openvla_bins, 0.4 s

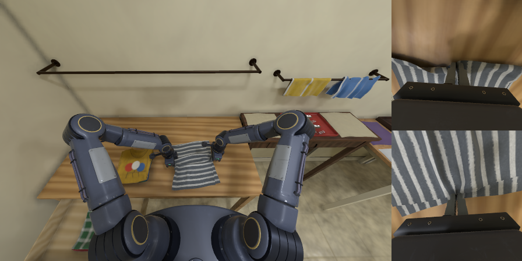R 103 186 850, -19 65 74, 0 -75 66, 4. L -140 213 826, 11 65 75, -15 -73 66, 5. Base. Head 0 49. Camera 1597, 0 -66 -75

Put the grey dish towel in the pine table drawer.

128 123 121 128 128 128 12 128 121 121 128 130 131 0 128 128 128 128 128
